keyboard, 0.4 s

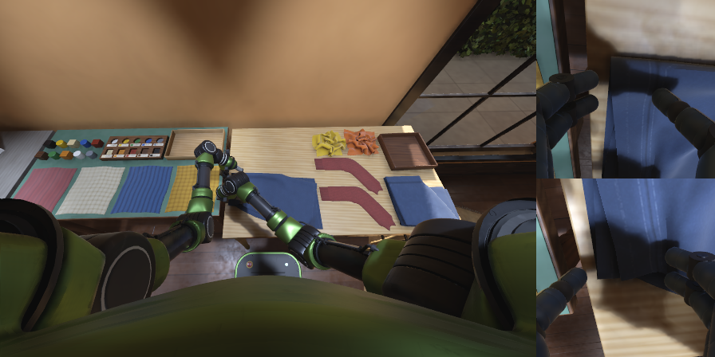R -179 852 326, 5 100 7, 100 -5 1, 67, tips 0 -43 146, 12 41 147, -12 41 147. L -191 852 472, 5 100 1, 100 -5 1, 45, tips 0 32 146, 12 -31 146, -12 -31 146. Base. Head 0 62. Camera 1694, 0 88 47, 100 0 0

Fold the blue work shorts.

R> f19 z3 L> f19
